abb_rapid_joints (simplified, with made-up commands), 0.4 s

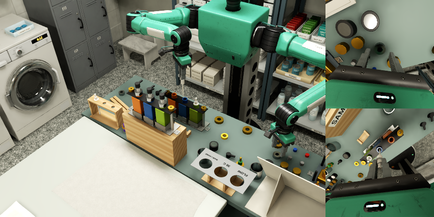R joints 104 15 -83 93 -76 99 109, 537 26 274, 1 0 -100, -49 -87 -1, 13. L joints 107 81 -118 104 -90 78 -7, 498 522 48, 1 0 -100, -50 -87 0, 52. Torso joints 617. Base. Camera 1535 810 1162, -56 -52 -65, -64 77 -7
T_ROB_R: MoveAbsJ [104.4,14.8,-83.1,92.7,-75.9,99.3,109.5], v10, fine, tool0;
T_ROB_R: g_MoveTo 13.1;
T_ROB_L: MoveAbsJ [107.5,80.7,-118.4,104.3,-90.3,78.1,-7.0], v10, fine, tool0;
T_ROB_L: g_MoveTo 52.2;
Set_torso [617.1];
Set_base [0.0,0.0,0.0];

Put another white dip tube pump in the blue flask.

T_ROB_R: MoveAbsJ [103.5,14.2,-83.5,93.5,-76.4,98.2,110.6], v40, fine, tool0;
T_ROB_R: g_MoveTo 9.4;
